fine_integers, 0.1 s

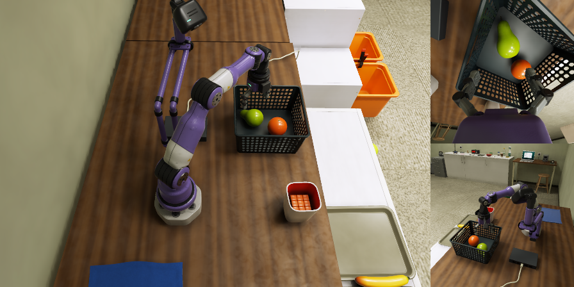R 248 318 145, 1 1 -100, 83 55 1, 82. Camera 122 -426 934, -1 58 -81, 100 2 0
24800,31768,14455,14848,27618,152,8158

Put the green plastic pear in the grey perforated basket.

23017,29460,18035,15921,27009,-15,8157
